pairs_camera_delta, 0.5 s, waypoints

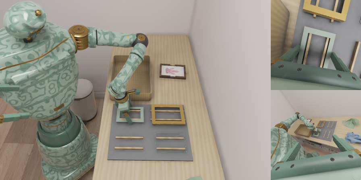R -369 37 734, 70 -1 72, 51 70 -49, 110. L -28 127 1262, 30 67 68, -1 72 -70, 104. Base. Camera 1028, 0 -70 -72

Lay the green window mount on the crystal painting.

R: position x=+0 y=+0 z=+0 | L: position x=+11 y=-45 z=-25 rotation rx=+0.0 ry=+0.4 rz=+0.4 grip=-2 | base forward=+0 left=+0 turn_left=+0.0
